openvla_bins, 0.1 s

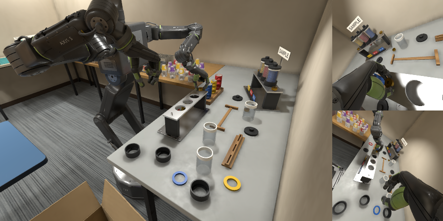R -64 -94 559, 5 85 53, 80 -35 49, 18, tips 15 30 124, 24 63 125, 6 63 125, -10 40 66, -21 39 60. L 203 -132 1001, 6 85 53, -99 9 -4, 22, tips 15 -29 124, 23 -66 125, 6 -66 126, -10 -40 63, -21 -40 57. Base. Camera 573, -6 -85 -53

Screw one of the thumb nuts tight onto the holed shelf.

128 128 128 128 128 128 47 128 128 128 128 128 128 128 128 128 128 128 128 128 128 128 128 128 128 130 161 148 20 128 128 128 128 128 128 128 128 128 128 128 128 128 128 127 128 128 128
